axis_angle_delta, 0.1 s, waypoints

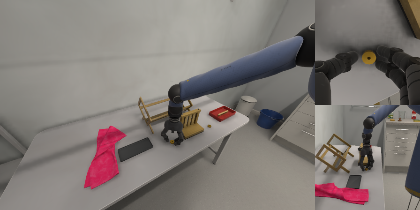R 616 58 22, 0 0 -100, 6 -100 0, 33, tips 0 -29 176, 15 27 177, -15 27 178. Base. Camera 142 21 598, 81 23 -53, 27 -96 0

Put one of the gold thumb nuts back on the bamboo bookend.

position: 0.0 0.0 -0.3; rotation: 0.48 -0.61 -0.63 0.9; gripper: 2.2; thumb: 0.0 0.7 -0.2; index: 0.0 -0.5 -0.1; middle: 0.0 -0.6 -0.1
base: 0.0 0.0 0.0
